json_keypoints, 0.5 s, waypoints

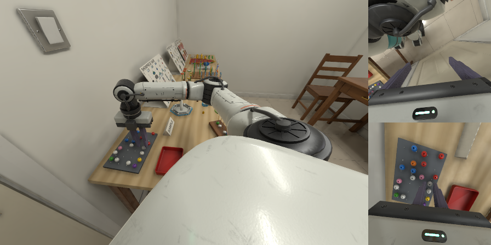R 470 -309 48, 0 0 -100, -88 -47 0, 24. L 195 285 290, 0 0 -100, 0 100 0, 128. Base. Head -60 39. Camera 113 -74 487, 39 -67 -63, -87 -50 0
{"right": {"points": [469.7, -308.6, 168.2, 488.8, -298.5, 48.1, 450.3, -318.9, 48.2]}, "left": {"points": [194.8, 284.8, 410.0, 194.8, 358.7, 290.0, 194.8, 210.7, 290.0]}, "base": [0.0, 0.0, 0.000], "head": [-1.045, 0.688]}

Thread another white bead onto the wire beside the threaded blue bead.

{"right": {"points": [468.9, -309.2, 144.3, 487.9, -299.1, 24.3, 449.4, -319.5, 24.4]}, "left": {"points": [194.6, 284.9, 409.9, 194.6, 358.9, 289.8, 194.6, 210.9, 289.9]}, "base": [0.0, -0.1, 0.000]}
